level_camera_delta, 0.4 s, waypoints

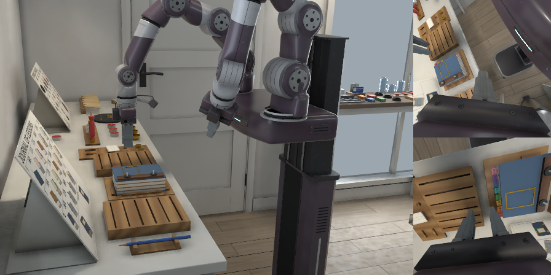R -251 444 1417, 0 100 -1, 29 -1 -96, 34. L 25 354 1253, -19 85 49, 89 36 -28, 0. Base. Camera 1426, 1 28 96, 100 -3 0

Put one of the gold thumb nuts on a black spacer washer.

R508525655501500500500 L500500500500500500501 B500500500
